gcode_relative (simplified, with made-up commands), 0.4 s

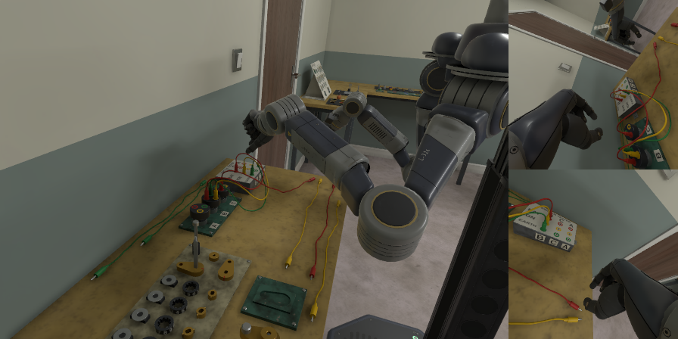R 422 -229 908, 2 1 -100, 93 -36 2, 9, tips 15 30 124, 15 64 125, 7 44 74, -10 40 66, -22 39 60. L 544 109 1029, 57 -19 -80, -15 94 -32, 8, tips 15 -31 124, 16 -63 126, 6 -43 74, -10 -40 66, -21 -40 59. Base. Camera 268 914 1333, 28 -87 -40, -94 -33 6

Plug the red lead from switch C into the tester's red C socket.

T1 G91 G1 X-14.5 Y-17.0 Z-43.4 A-0.4 B0.3 C-3.1 S9.4
T2 G91 G1 X-7.6 Y-6.8 Z5.1 A0.0 B0.0 C0.0 S7.5
